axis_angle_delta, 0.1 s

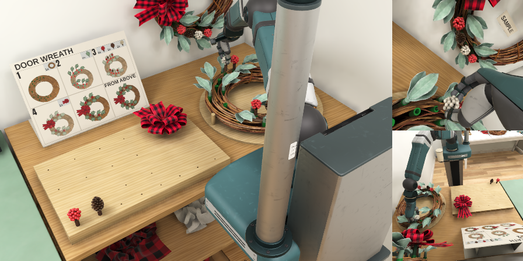R 742 -309 111, -3 -10 -99, 96 -29 0, 26, tips 16 25 124, 25 66 125, 7 67 125. Base. Camera -412 541 940, 66 -40 -64, -54 -84 -3

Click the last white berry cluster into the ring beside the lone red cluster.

position: 0.1 0.1 -1.3; rotation: 0.48 -0.73 0.48 0.1; gripper: 1.1; thumb: 0.5 3.7 -1.6; index: -0.4 -2.0 -0.7; middle: -0.2 -1.9 -0.9
